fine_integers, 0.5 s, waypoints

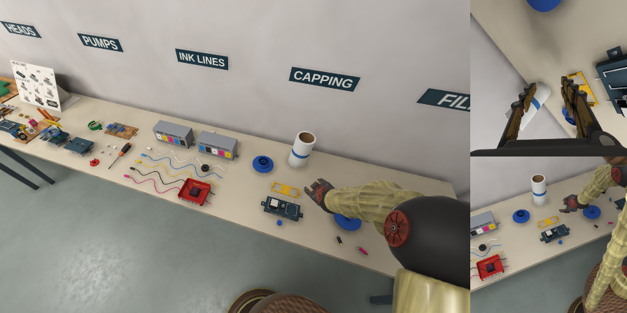R 627 145 130, 64 16 -75, -74 36 -56, 58. Base. Camera 41 232 934, 53 32 -78, 52 -86 0
62746,14508,13049,-14365,19831,-3460,5797,0,0,0

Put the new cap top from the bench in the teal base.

71988,-3830,12969,-14030,24037,-3156,5797,6,-3,-1
